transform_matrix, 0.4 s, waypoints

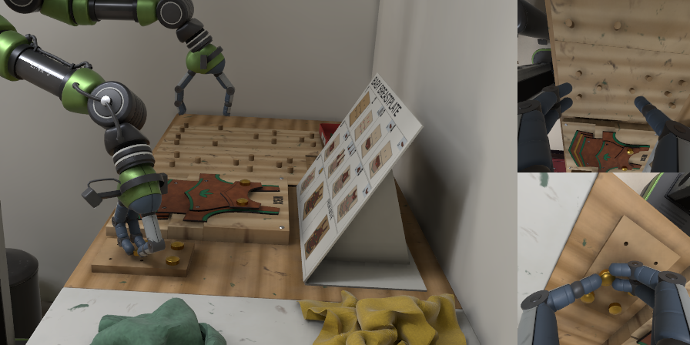R 339 -383 -6, 0 0 -100, -54 84 0, 10, tips 0 -11 124, 12 15 129, -12 17 130. L 419 166 104, -1 -1 -100, 100 -8 -1, 89, tips 0 53 145, 12 -52 147, -12 -53 147. Base. Camera 465 -1261 453, 6 94 -33, 100 -5 4
right matrix: -0.841 -0.541 -0.002 0.339 -0.541 0.841 0.000 -0.383 0.002 0.001 -1.000 -0.006; gripper: 0.010; thumb: 0.000 -0.011 0.124; index: 0.012 0.015 0.129; middle: -0.012 0.017 0.130
left matrix: 0.077 0.997 -0.009 0.419 0.997 -0.078 -0.005 0.166 -0.006 -0.009 -1.000 0.104; gripper: 0.089; thumb: 0.000 0.053 0.145; index: 0.012 -0.052 0.147; middle: -0.012 -0.053 0.147
base: 0.000 0.000 0.000

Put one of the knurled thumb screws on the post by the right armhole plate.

right matrix: -0.796 -0.605 -0.003 0.345 -0.605 0.796 0.001 -0.364 0.002 0.002 -1.000 0.019; gripper: 0.000; thumb: 0.000 -0.011 0.126; index: 0.012 0.011 0.127; middle: -0.012 0.008 0.125
left matrix: 0.077 0.997 -0.009 0.419 0.997 -0.078 -0.005 0.166 -0.005 -0.009 -1.000 0.103; index: 0.012 -0.053 0.147; middle: -0.012 -0.052 0.147
